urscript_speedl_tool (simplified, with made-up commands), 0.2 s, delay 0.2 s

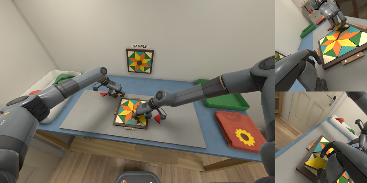R 28 579 313, 1 100 -1, -99 2 11, 19, tips 16 22 108, 26 71 109, 6 45 64, -13 42 57. L -153 579 498, 1 100 0, -100 1 -6, 29, tips 17 -15 108, 27 -78 109, 6 -44 75, -13 -40 66. Base. Camera 631, 0 73 68, 100 0 0

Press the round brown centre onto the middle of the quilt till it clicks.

right: speedl(in_tool([-0.008, 0.048, 0.009, 0.03, 0.02, 0.22]), a=5)
right: rq_move(244)
right: set_thumb([0.000, 0.000, 0.000])
right: set_index([0.000, 0.000, 0.000])
right: set_middle([0.000, 0.000, 0.000])
right: set_ring([0.000, 0.000, 0.000])
left: speedl(in_tool([-0.039, 0.023, 0.023, 0.00, 0.00, 0.00]), a=5)
left: rq_move(176)
left: set_thumb([0.000, 0.000, 0.000])
left: set_index([0.000, 0.000, 0.000])
left: set_middle([0.000, 0.000, 0.000])
left: set_ring([0.000, 0.000, 0.000])
set_base([0.000, 0.000, 0.00])
